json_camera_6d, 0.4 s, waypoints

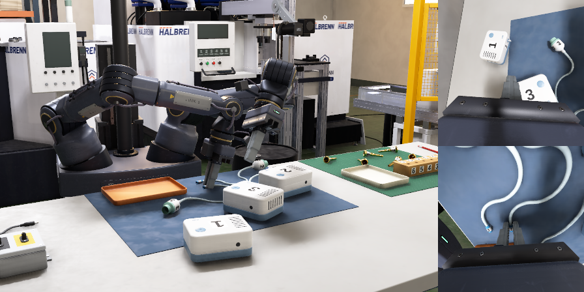R -29 107 1469, -26 96 9, 48 21 -85, 9. L 74 24 1203, -33 91 -26, -43 10 90, 0. Camera 466, 0 -97 -24
{"right": {"position": [-0.029, 0.107, 1.469], "rotation": [0.837, 0.182, 0.517, 0.480, 0.210, -0.851], "gripper": 0.009}, "left": {"position": [0.074, 0.024, 1.203], "rotation": [-0.840, -0.409, -0.356, -0.429, 0.101, 0.898], "gripper": 0.000}}

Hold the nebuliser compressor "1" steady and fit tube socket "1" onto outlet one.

{"right": {"position": [-0.029, 0.078, 1.461], "rotation": [0.837, 0.181, 0.517, 0.480, 0.210, -0.852], "gripper": 0.000}, "left": {"position": [0.074, 0.025, 1.203], "rotation": [-0.843, -0.408, -0.351, -0.424, 0.102, 0.900], "gripper": 0.000}}
